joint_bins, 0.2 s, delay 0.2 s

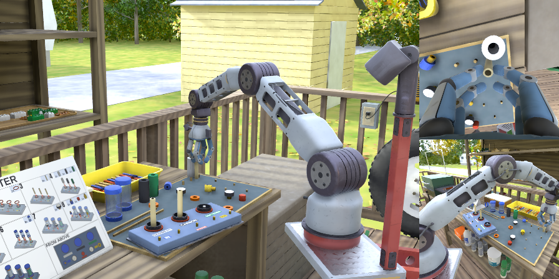R joints 68 53 61 0 65 75, 583 -672 96, 1 0 -100, -80 -61 0, 14, tips 19 -16 145, 18 14 145, -18 15 144, -18 -13 145. Torso joints 319. Base. Camera 914 1265 670, -18 -95 -24, -98 18 1

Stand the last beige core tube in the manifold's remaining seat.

128 128 128 128 128 128 45 128 128 129 128 130 129 128 129 129 128 127 129 128 128 128 128
